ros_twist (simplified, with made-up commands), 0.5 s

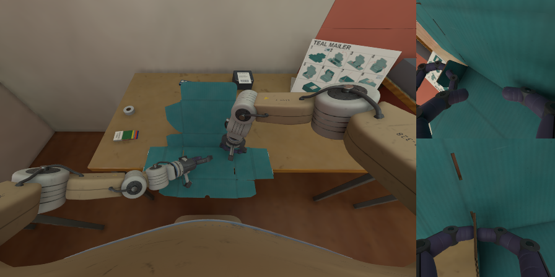R 432 -98 40, 17 0 -99, 26 96 5, 0, tips 0 -20 129, 0 -4 126. L 401 12 37, 57 -67 -48, 27 70 -66, 43, tips 0 29 130, 0 -30 131. Base. Head 0 55. Camera 88 1 632, 57 0 -82, 0 -100 0

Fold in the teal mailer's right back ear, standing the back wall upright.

right_twist: {linear: {x: -0.016, y: 0.026, z: -0.059}, angular: {x: 0.07, y: -0.14, z: -0.35}}
right_gripper: {position: 0.000}
right_thumb: {thumb_x: 0.000, thumb_y: 0.000, thumb_z: 0.000}
right_index: {index_x: 0.000, index_y: -0.002, index_z: -0.002}
left_twist: {linear: {x: 0.000, y: 0.000, z: 0.000}, angular: {x: 0.00, y: 0.00, z: 0.00}}
left_gripper: {position: 0.050}
left_thumb: {thumb_x: 0.000, thumb_y: 0.000, thumb_z: 0.000}
left_index: {index_x: 0.000, index_y: 0.000, index_z: 0.000}
cmd_vel: {linear: {x: 0.000, y: 0.000}, angular: {z: 0.000}}
head: {pan: 0.00, tilt: 0.00}
